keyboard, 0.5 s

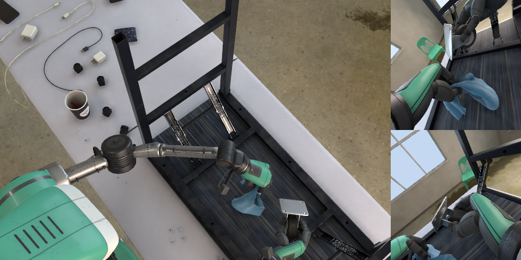R 274 1426 337, 11 36 93, 99 0 -12, 32, tips 14 22 124, 20 69 125, 4 69 125, -12 69 122, -28 65 109. L 182 1478 461, 9 100 -2, -95 9 29, 0, tips 15 -36 125, 21 -51 126, 3 -50 125, -13 -48 122, -27 -49 109. Camera 2340, -1 91 41, 100 2 0

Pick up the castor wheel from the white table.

R> x15 thumb 2 0 0 little 1 -1 0 L> a20 f41 s31
